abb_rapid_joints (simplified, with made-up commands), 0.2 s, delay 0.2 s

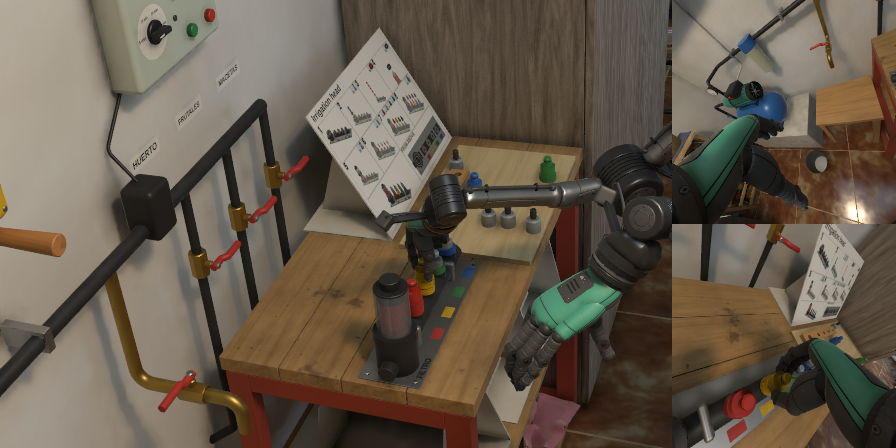R joints 42 6 -23 73 -20 -105 85, 581 -225 854, 1 1 -100, 27 -96 -1, 25, tips 15 26 124, 24 67 126, 6 66 125, -10 43 56, -22 41 51. L joints 54 86 -36 132 67 -81 55, 428 305 1075, 0 0 -100, -99 -17 0, 96, tips 15 12 123, 21 -106 124, 4 -106 125, -13 -107 122, -28 -104 102. Torso joints 285. Base. Camera 594 1347 1970, 7 -84 -54, -99 -1 -11
T_ROB_R: MoveAbsJ [41.5,5.5,-23.0,73.4,-19.6,-105.1,85.2], v10, fine, tool0;
T_ROB_R: g_MoveTo 25.4;
T_ROB_R: Set_thumb [14.9,26.1,124.5];
T_ROB_R: Set_index [24.3,67.1,125.9];
T_ROB_R: Set_middle [5.7,65.9,124.9];
T_ROB_R: Set_ring [-10.0,42.6,55.7];
T_ROB_R: Set_little [-21.9,41.1,50.9];
T_ROB_L: MoveAbsJ [54.4,85.8,-35.9,132.2,67.2,-80.6,54.6], v10, fine, tool0;
T_ROB_L: g_MoveTo 96.0;
T_ROB_L: Set_thumb [15.1,12.0,123.1];
T_ROB_L: Set_index [21.1,-105.7,124.2];
T_ROB_L: Set_middle [4.0,-106.2,125.3];
T_ROB_L: Set_ring [-12.5,-106.9,121.5];
T_ROB_L: Set_little [-28.1,-104.4,102.2];
Set_torso [284.8];
Set_base [0.0,0.0,0.0];

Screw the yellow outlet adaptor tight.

T_ROB_R: MoveAbsJ [32.5,23.5,-25.1,92.3,7.7,-81.8,45.3], v400, fine, tool0;
T_ROB_R: g_MoveTo 32.9;
T_ROB_R: Set_thumb [14.9,22.1,124.5];
T_ROB_R: Set_index [24.3,71.1,125.9];
T_ROB_R: Set_middle [5.7,68.9,124.9];
T_ROB_R: Set_ring [-10.5,42.1,55.9];
T_ROB_R: Set_little [-21.4,41.1,50.8];
T_ROB_L: MoveAbsJ [54.4,85.7,-35.8,132.1,67.3,-80.7,54.5], v10, fine, tool0;
Set_base [0.0,0.1,0.0];
